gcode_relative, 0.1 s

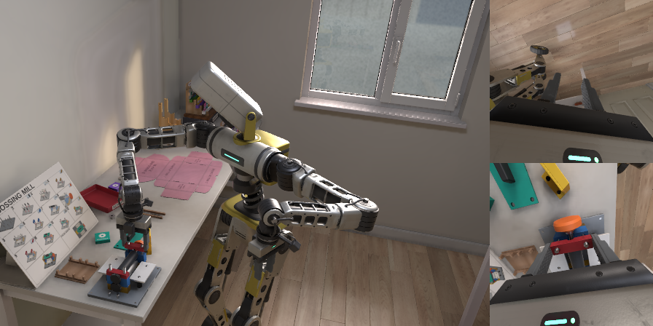R 456 -123 108, -1 0 -100, -51 86 0, 73. L 330 370 229, 0 -2 -100, 100 0 0, 40. Base. Camera 1121 989 1072, -66 -61 -44, -70 72 6

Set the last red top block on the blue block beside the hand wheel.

T1 G91 G1 X0.0 Y0.1 Z-2.1 A0.0 B0.0 C0.0 S61.9
